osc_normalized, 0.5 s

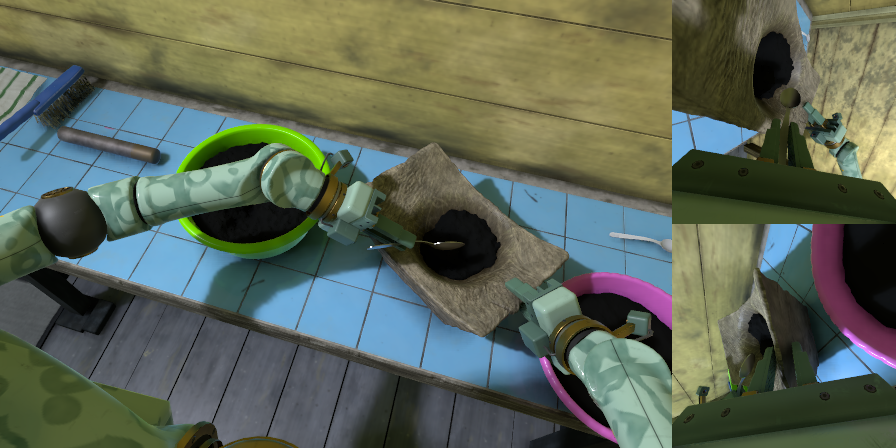R 529 -495 132, 69 34 -64, -41 -54 -74, 23. L 562 -312 166, -3 -88 -48, -17 -47 87, 12. Camera 202 -296 766, 52 13 -85, 23 -97 -1

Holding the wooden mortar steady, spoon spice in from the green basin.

[0.000, 0.000, 0.000, 0.000, 0.000, 0.000, 0.67, 0.047, 0.103, 0.086, 0.070, -0.150, -0.100, 0.96]
